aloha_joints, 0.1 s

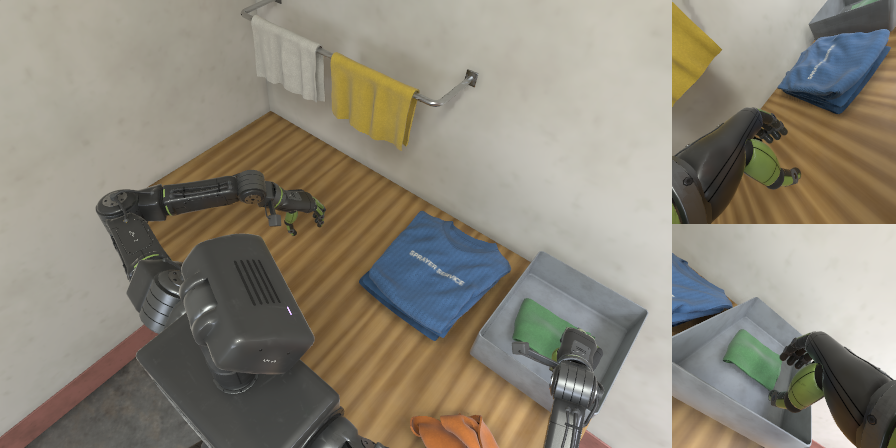R joints 29 55 -17 100 48 -59 16, 572 -370 965, 27 3 -96, 96 9 27, 50, tips 15 14 124, 21 79 125, 4 79 125, -12 80 121, -28 81 110. L joints 48 78 -49 119 72 -52 17, 455 297 974, 8 -5 -100, -91 41 -9, 56, tips 15 -11 124, 21 -83 126, 4 -83 125, -12 -83 122, -28 -85 109. Torso joints 432. Base. Camera -82 -292 1924, 48 43 -76, 67 -75 0
[0.836, 1.369, -0.861, 2.085, 1.257, -0.911, 0.298, 0.59, 0.015, -0.011, 0.124, 0.021, -0.083, 0.126, 0.004, -0.083, 0.125, -0.012, -0.083, 0.122, -0.028, -0.085, 0.109, 0.514, 0.953, -0.303, 1.741, 0.842, -1.022, 0.271, 0.52, 0.015, 0.014, 0.124, 0.021, 0.079, 0.125, 0.004, 0.079, 0.125, -0.012, 0.080, 0.121, -0.028, 0.081, 0.110, 0.432, 0.000, 0.000, 0.000]

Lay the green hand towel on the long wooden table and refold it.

[0.836, 1.370, -0.860, 2.086, 1.257, -0.910, 0.298, 0.59, 0.015, -0.011, 0.124, 0.021, -0.083, 0.126, 0.004, -0.082, 0.125, -0.012, -0.083, 0.122, -0.028, -0.085, 0.109, 0.526, 0.944, -0.310, 1.723, 0.841, -1.020, 0.261, 0.52, 0.015, 0.014, 0.124, 0.021, 0.079, 0.126, 0.004, 0.079, 0.125, -0.012, 0.079, 0.122, -0.027, 0.081, 0.110, 0.432, 0.000, 0.000, 0.000]
